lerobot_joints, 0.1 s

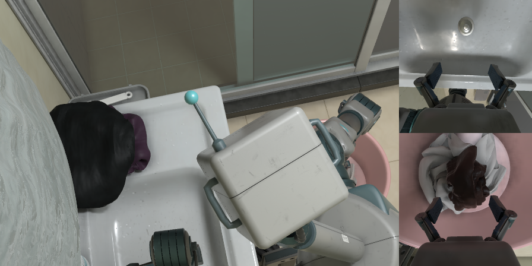R joints -19 32 -23 58 -150 6 -81, -62 -422 120, 1 -1 -100, -100 1 -1, 96. L joints 127 6 -66 96 -75 113 -85, 450 -52 884, 0 0 -100, 0 -100 0, 96. Torso joints 70. Camera 352 185 2164, 0 -39 -92, -98 19 -8
{"right_j1.pos": -19.3, "right_j2.pos": 31.7, "right_j3.pos": -23.0, "right_j4.pos": 58.4, "right_j5.pos": -149.9, "right_j6.pos": 6.4, "right_j7.pos": -81.0, "right_grip.pos": 100, "left_j1.pos": 127.3, "left_j2.pos": 6.1, "left_j3.pos": -66.3, "left_j4.pos": 95.5, "left_j5.pos": -74.9, "left_j6.pos": 112.9, "left_j7.pos": -85.0, "left_grip.pos": 100, "t1.pos": 69.6}

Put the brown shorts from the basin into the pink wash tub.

{"right_j1.pos": -25.9, "right_j2.pos": 31.2, "right_j3.pos": -15.3, "right_j4.pos": 67.2, "right_j5.pos": -150.6, "right_j6.pos": 11.0, "right_j7.pos": -84.4, "right_grip.pos": 100, "left_j1.pos": 127.2, "left_j2.pos": 6.1, "left_j3.pos": -66.3, "left_j4.pos": 95.6, "left_j5.pos": -74.9, "left_j6.pos": 112.9, "left_j7.pos": -85.0, "left_grip.pos": 100, "t1.pos": 70.0}
